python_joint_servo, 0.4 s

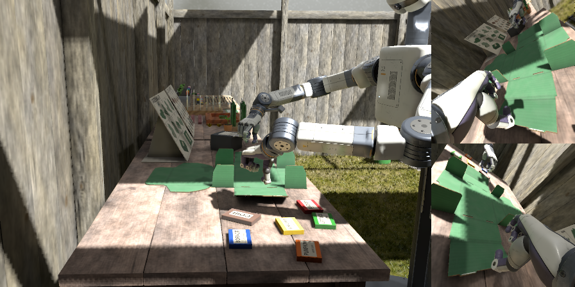R joints 59 63 -72 91 115 -39 -53, 580 -257 72, 14 22 -96, 52 82 26, 28, tips 20 18 106, 16 78 108, 6 44 74, -10 40 66, -22 39 60. L joints 50 48 -51 78 105 -57 -58, 616 221 72, 10 -24 -96, -39 88 -26, 28, tips 19 -18 106, 16 -79 107, 6 -44 74, -10 -40 66, -22 -39 60. Torso joints 659. Base. Camera 788 1378 428, -4 -98 -21, -100 4 0
right.servo_j([1.021, 1.092, -1.256, 1.580, 2.015, -0.680, -0.925])
right.gripper.move(0.028)
right.move_thumb(0.020, 0.018, 0.106)
right.move_index(0.016, 0.078, 0.108)
right.move_middle(0.006, 0.044, 0.074)
right.move_ring(-0.010, 0.040, 0.066)
right.move_little(-0.022, 0.039, 0.060)
left.servo_j([0.875, 0.829, -0.891, 1.362, 1.841, -0.997, -1.007])
left.gripper.move(0.028)
left.move_thumb(0.019, -0.018, 0.106)
left.move_index(0.016, -0.079, 0.107)
left.move_middle(0.006, -0.044, 0.074)
left.move_ring(-0.010, -0.040, 0.066)
left.move_little(-0.022, -0.039, 0.060)
torso.move(0.659)
base.move(0.000, 0.000, 0.000)

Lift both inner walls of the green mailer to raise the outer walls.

right.servo_j([0.858, 1.070, -1.198, 1.434, 2.239, -0.656, -1.269])
right.gripper.move(0.031)
right.move_thumb(0.016, 0.016, 0.107)
right.move_index(0.015, 0.079, 0.107)
right.move_little(-0.021, 0.039, 0.060)
left.servo_j([0.769, 0.790, -0.830, 1.192, 1.946, -0.999, -1.267])
left.gripper.move(0.030)
left.move_thumb(0.016, -0.016, 0.107)
left.move_index(0.015, -0.078, 0.108)
left.move_little(-0.021, -0.039, 0.060)
